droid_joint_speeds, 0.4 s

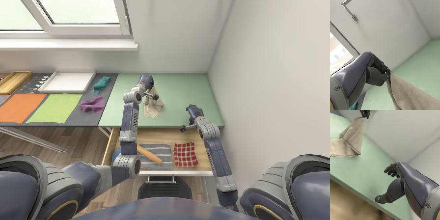R joints -30 -10 21 113 -2 -47 6, 474 -152 908, 34 3 -94, 94 10 34, 80, tips 15 0 124, 21 94 126, 3 95 125, -13 95 122, -27 94 107. L joints -25 26 23 84 13 -35 -23, 668 88 1003, 60 -15 -79, -76 19 -62, 0, tips 16 -39 123, 23 -49 125, 5 -40 122, -12 -54 120, -28 -49 109. Torso joints 645. Base. Head 0 54. Camera 106 0 1496, 58 0 -81, 0 -100 0

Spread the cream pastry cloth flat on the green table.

[-0.15, 0.06, 0.16, 0.11, 0.02, -0.17, -0.02, 0.17, 0.000, 0.000, 0.000, 0.000, 0.000, 0.000, 0.000, 0.000, 0.000, 0.000, 0.000, 0.000, 0.000, 0.000, 0.000, 0.01, 0.01, -0.01, 0.01, -0.01, -0.02, 0.01, 1.00, 0.000, 0.000, 0.000, 0.000, 0.000, 0.000, 0.000, 0.000, 0.000, 0.000, 0.000, 0.000, 0.000, 0.000, 0.000, -0.042, 0.000, 0.000, 0.000, 0.00, 0.00]
